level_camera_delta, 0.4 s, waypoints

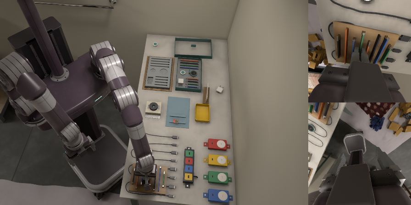R -308 1093 438, 0 100 0, -75 0 -66, 94. L -40 1292 407, 0 100 0, 99 0 -10, 8. Base. Camera 2146, 0 84 54, 100 0 0

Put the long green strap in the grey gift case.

R500500500 L500495500500500500492 B500500500
